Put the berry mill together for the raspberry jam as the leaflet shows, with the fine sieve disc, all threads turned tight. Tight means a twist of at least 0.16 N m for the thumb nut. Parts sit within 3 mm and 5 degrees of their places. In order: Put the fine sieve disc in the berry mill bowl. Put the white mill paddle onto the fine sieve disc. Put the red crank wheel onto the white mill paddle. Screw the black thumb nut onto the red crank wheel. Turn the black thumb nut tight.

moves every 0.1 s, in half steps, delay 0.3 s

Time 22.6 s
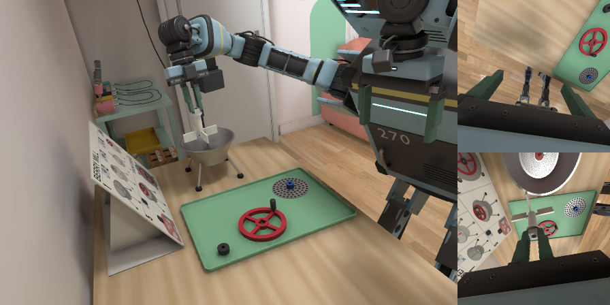C526 R468573481510596476591501542015e515551544 L566568385499600500444500583110e628534345

R500530569502504498500
R500532544
R500522524
R499512508
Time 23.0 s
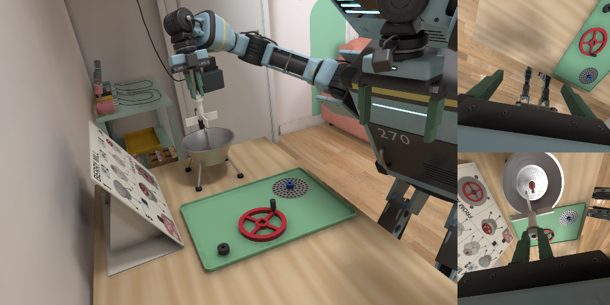C526 R468573499510596475592500538015e518555553 L566567385499600500444500583110e628534345

R500504502
hold
hold
R500506498500500502500
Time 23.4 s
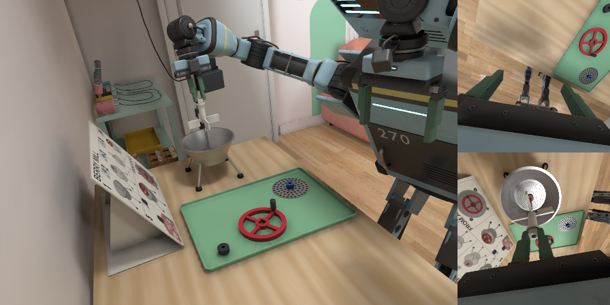C526 R468578505510596476593500537015e520559558 L566568385499600500444500583110e628534345

R502514498
R502518500
R500520500
R500522500
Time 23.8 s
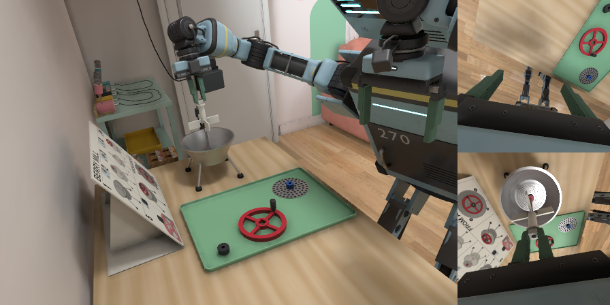C526 R468580505509597476593500537015e520560559 L566568385499600500444500583110e628534345

R500522500
R500522500
R500520500
R500512500
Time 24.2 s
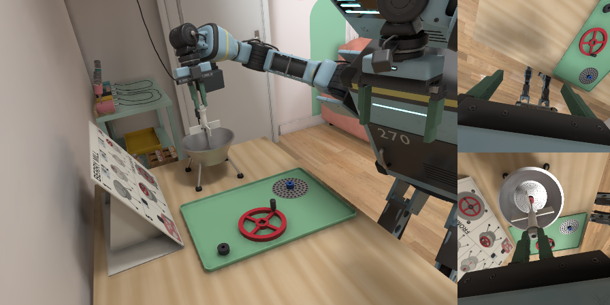C526 R468584505509597476593500537015e520562560 L566568385499600500444500583110e628534345

R500504500
hold
hold
R500512500
